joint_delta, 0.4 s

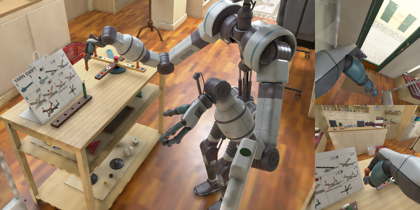R joints 37 29 5 100 -10 -99 83, 725 -581 243, 47 -3 -88, 0 -100 4, 2, tips 21 41 153, 24 72 155, 9 56 79. L joints 28 31 7 136 18 -97 95, 620 341 383, 70 -44 -57, -48 -87 10, 119, tips 21 14 152, 30 -130 154, 6 -130 154. Torso joints 560. Base. Camera 1029 1157 1182, -33 -72 -61, -91 41 1

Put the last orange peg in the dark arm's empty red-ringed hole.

R400532578560523494503498t503514496i502487495m500499501 L499500499499499500500500t500500500i500500500m500500500 B500500500
